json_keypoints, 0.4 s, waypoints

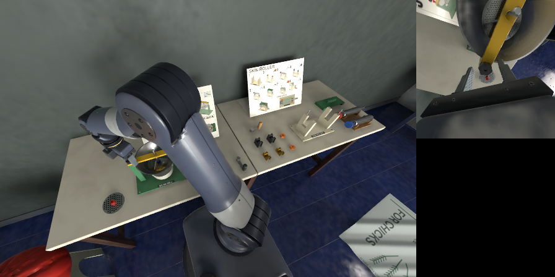R 426 312 189, -1 -1 -100, -77 -63 1, 55. Base. Camera 11 128 742, 57 -22 -79, -36 -93 0
{"arm": {"points": [426.6, 314.0, 309.5, 455.0, 336.2, 189.0, 396.6, 288.5, 190.0]}, "base": [0.0, 0.0, 0.000]}

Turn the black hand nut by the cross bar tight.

{"arm": {"points": [425.4, 313.6, 309.8, 424.2, 350.1, 189.5, 425.8, 274.7, 190.2]}, "base": [0.1, 0.0, 0.000]}
